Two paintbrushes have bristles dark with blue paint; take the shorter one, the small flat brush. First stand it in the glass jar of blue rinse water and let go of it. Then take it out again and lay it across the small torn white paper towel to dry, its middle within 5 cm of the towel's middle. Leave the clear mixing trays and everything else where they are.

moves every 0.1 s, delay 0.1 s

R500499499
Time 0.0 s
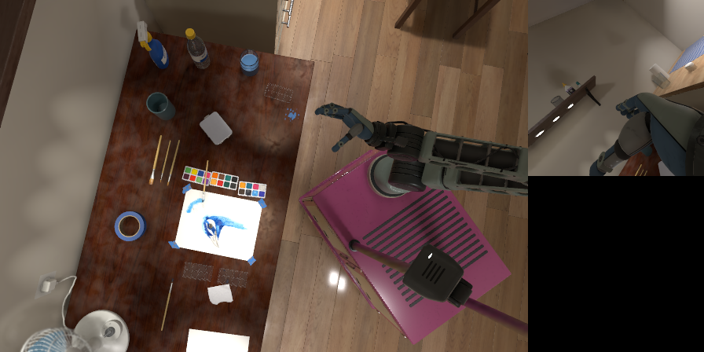C584 R537690299408490462463487592081t513490603i518589604m503590605r489590602l476588586e688685267

Rm500499500
Ri498500500m500484499r500491501l500498501
Ri496500500m500463488r500464495l502480506
R500500499i496500500m501453468r502446473l505455497
Ri497500500m502464463r502457456l506449473
Rm501484473l503468461
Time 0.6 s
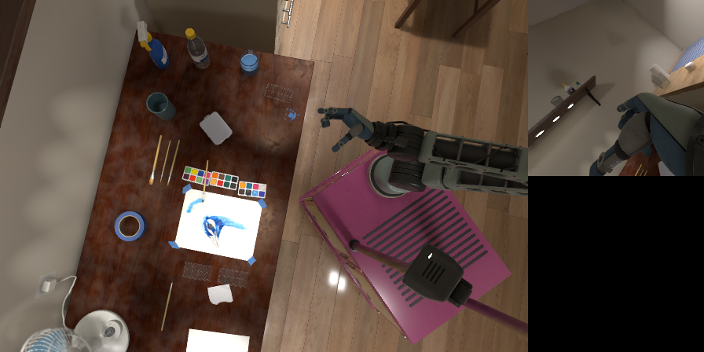C584 R537690299408490462463487592063t513490603i514589604m504540577r491536578l481543583e688685267

Rl502489471
Rm500499495l501499488
Rt500501500m500500496r500500496l501500495
R491503499t500508501i500492501l500501496
R477509498501499499500t500511498i500489497
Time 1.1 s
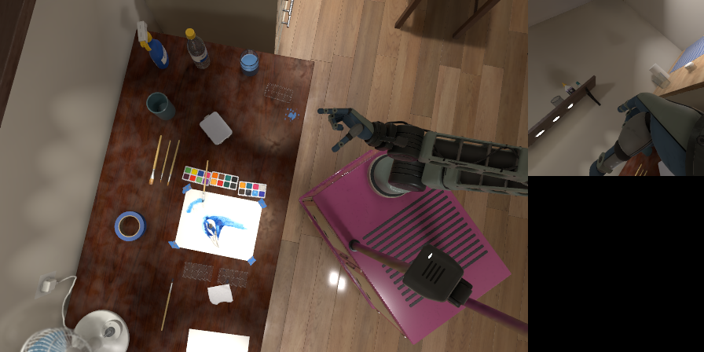C584 R534691299408490462463487592054t513494604i513584605m505537563r491533556l482533551e687684267

R464516497504498498500t500514492i500487491
R457521497506496497500t500513487i500488487
R454525497509494495500t500510489i500490490
R455527497512492494500t500510493i500490495
R457528498514491493500t501510498i501490499
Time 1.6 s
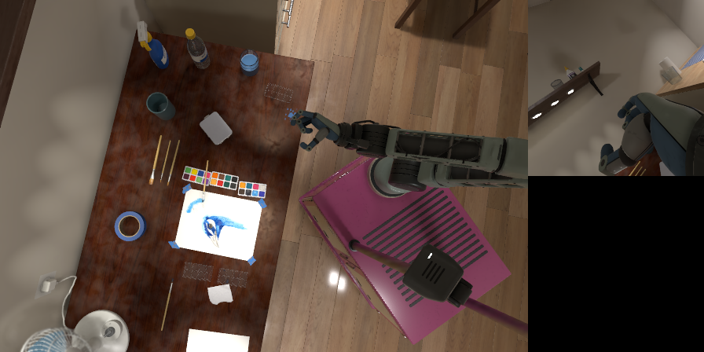C584 R513703298412503453454478586028t513511591i513566592m505537563r491533556l482533550e661673277

R458530498514490492500t501506499i501495500
R459531498514490492500i501495500
R461531497515490492500i500497500
R462533497515490492500i500497500
R463534497514490492500t500503500
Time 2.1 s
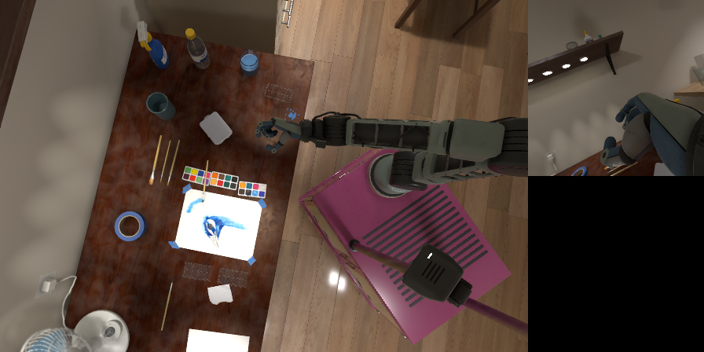C584 R491721297424530442435465567017t514518590i514558592m505536562r491533556l482533550e632669285

R464534497514491492500t500501500
R464535498515491492500t500505499i501494498m501500499r500500498l500500499
R465536497515490492500t500502500i500499500m501500500r500500499l501500500
R466537497514490492500t500505499i501496498m500500499l500500499
R467537497514490492500t500500501i499503501m500500501l500500501
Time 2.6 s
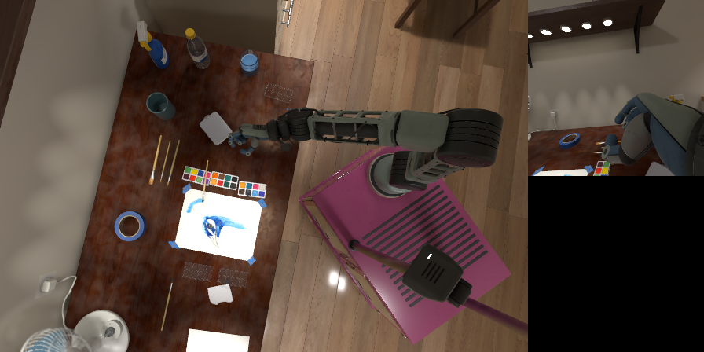C584 R472742295442557441418461543011t514522590i515555591m506536562r491533555l482533550e605672291

R468537497515491492500i500502501
R468539497515491492500
R469540497514490492500t500499500i500501500
R470542497512491493500
R471543496510493495500
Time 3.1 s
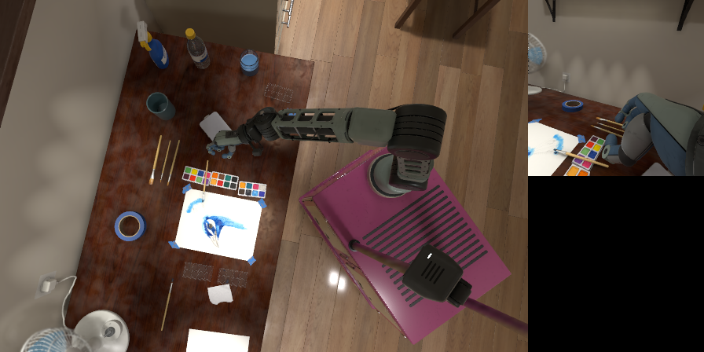C584 R455765295462578450407466518013t514522591i514557592m505536563r491533555l482533550e581681296

R473543497508496496500
R476540498505498498500
R482535498502499499500e469520500
R486530498e474518499
R490524498e481514500
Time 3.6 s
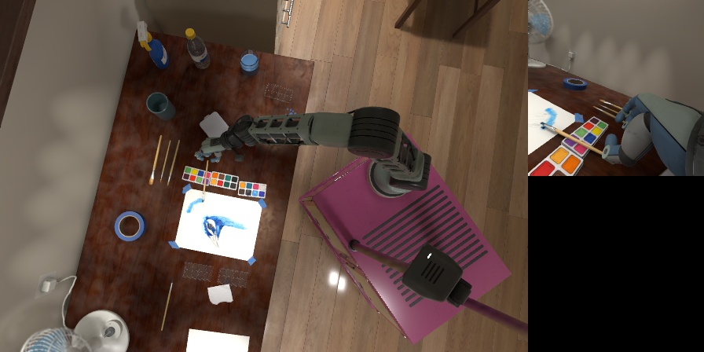C584 R443786294468583455405469511013t514521591i514557592m505536563r491533555l482533550e563693298

R494518500e486511500
R497510499
R499504499
hold
R501499500
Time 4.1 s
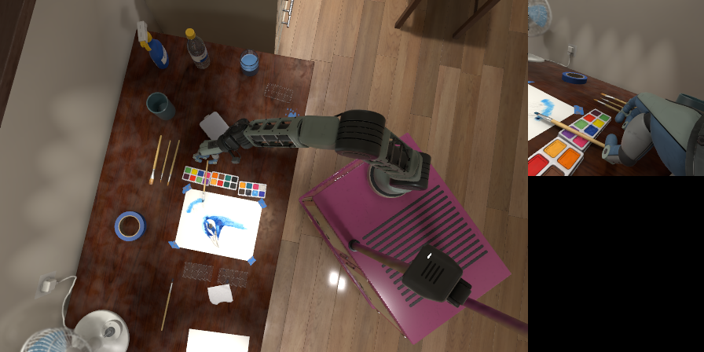C584 R440793294468583455405469511013t514521591i514557592m505536563r491533555l482533550e558696298

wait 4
R501498499
R502497499
hold
hold
hold
R501500498
R500502497
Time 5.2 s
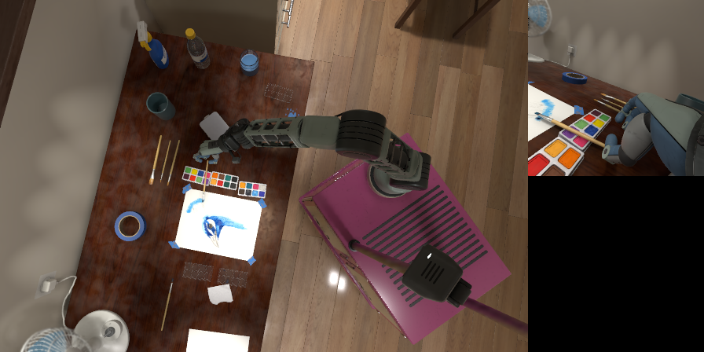C584 R441792293468583455405469511013t514521591i514557592m505536563r491533555l482533550e559696297

R500503496
R501503496
R501503496
R501503497
R501503497
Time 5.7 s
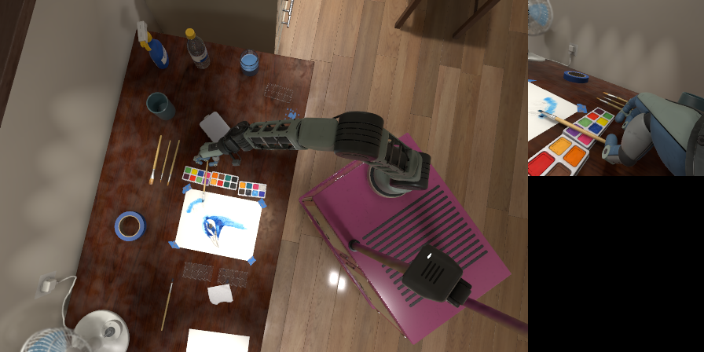C584 R441795291468583455405469511013t514521591i514557592m505536563r491533555l482533550e557697297

R501503497
R500504497
R500504497
R501503497500499500500
R501503497
